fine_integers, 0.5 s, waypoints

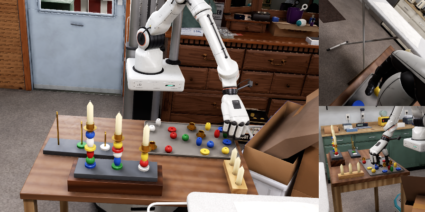R 624 326 55, -7 -3 -100, 98 17 -8, 39, tips 16 -1 176, 28 58 164, 9 61 105, -14 57 94, -30 56 84. Camera 1935 -219 874, -88 14 -45, 12 99 8
62425,32639,5528,-19980,-23732,1072,3950,1610,-91,17619,2811,5840,16396,876,6138,10524,-1392,5729,9379,-3032,5589,8434

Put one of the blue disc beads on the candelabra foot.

61993,32294,1259,-19545,-23077,2042,3948,1595,-84,17618,2811,5850,16397,856,6175,10519,-1428,5685,9340,-2996,5592,8432
